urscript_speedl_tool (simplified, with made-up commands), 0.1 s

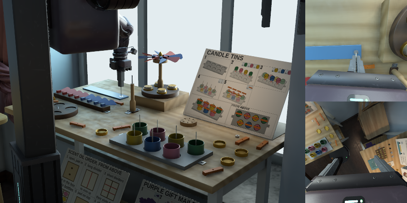R 311 170 1110, 0 100 0, 47 0 -88, 110. L -149 595 2098, 0 100 0, 66 0 -75, 2. Base. Camera 665, 0 31 95, 100 0 0

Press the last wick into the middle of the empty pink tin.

right: speedl(in_tool([0.000, 0.000, 0.000, 0.00, 0.00, 0.00]), a=5)
right: rq_move(0)
left: speedl(in_tool([0.000, 0.000, 0.000, 0.00, 0.00, 0.00]), a=5)
left: rq_move(255)
set_base([0.000, 0.000, 0.00])
